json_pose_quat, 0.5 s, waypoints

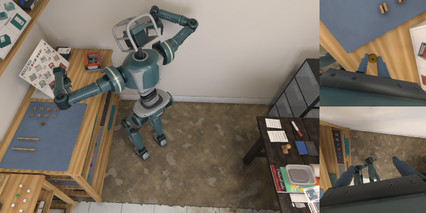R 332 -357 287, 1 1 -100, -39 -92 -1, 110. L 389 445 118, 0 1 -100, 99 10 0, 25. Base. Camera -884 593 1402, 45 -37 -81, -64 -77 0
{"right": {"position": [0.332, -0.357, 0.287], "rotation": [0.004, -0.980, 0.199, -0.004], "gripper": 0.110}, "left": {"position": [0.389, 0.445, 0.118], "rotation": [0.004, -0.671, -0.742, -0.003], "gripper": 0.025}, "base": [0.000, 0.000, 0.000]}

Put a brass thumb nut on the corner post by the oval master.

{"right": {"position": [0.331, -0.357, 0.287]}, "left": {"position": [0.402, 0.431, 0.119], "rotation": [0.001, -0.674, -0.739, -0.002], "gripper": 0.000}}
